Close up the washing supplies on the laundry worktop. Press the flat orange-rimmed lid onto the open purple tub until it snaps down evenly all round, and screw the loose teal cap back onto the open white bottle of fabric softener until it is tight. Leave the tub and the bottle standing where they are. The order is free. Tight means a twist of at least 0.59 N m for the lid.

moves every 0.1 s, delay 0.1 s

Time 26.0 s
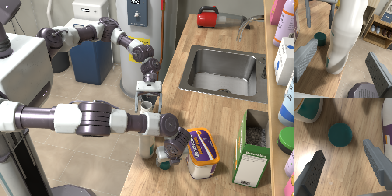C542 R514746426491594533597500525070e455655397 L494723472494532405400500506089e444677572

hold
R496502502 L498501494
R495505504 L498503487e508504493
R494511509501500500500 L497505477499500500500e511508489
R494514512 L498507470
R494516514 L497509465499500500500
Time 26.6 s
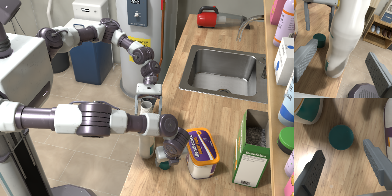C542 R513749429491594533597501525070e455658398 L494724466494531405400500506089e447680568

R495515513 L497508466
R495513510 L497507471
R495510506500500499500 L497506477500500499500
R496506503 L498504485
R496504501 L498502491
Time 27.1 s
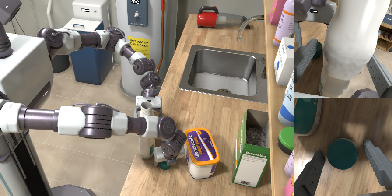C542 R512756434491594533597500525070e454663401 L494729452494531405400500506089e452686561

hold
L498499499
L498499499
hold
hold
R497499499500500500467 L499499499500500500464
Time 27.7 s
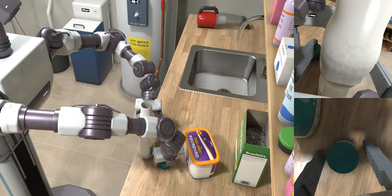C542 R511757435492594533597500525070e454663401 L493729450494531405400501506089e452687561

hold
hold
hold
hold
hold
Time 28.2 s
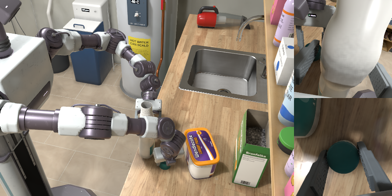C542 R511757435491594533597500525049e454664402 L494729450494531405400500506078e452687561

hold
hold
hold
hold
hold
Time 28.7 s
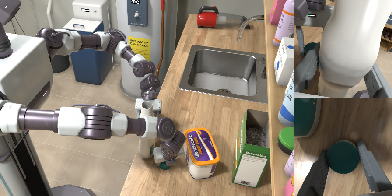C542 R511757435491594533597500525048e454664402 L493729450494531405400501506063e452687561

hold
R498498499
R498497499
R498491500
R498483500501499500500
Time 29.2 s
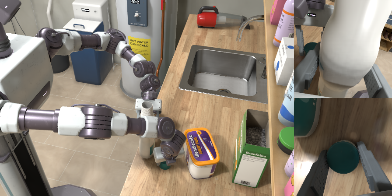C542 R511757435491594533597500525048e454664402 L493729450494531405400500506063e452687561

R499471500502498500500
R501459500503496500500
R502449501503495500500
R502444502504493500500
R500442502505492501500
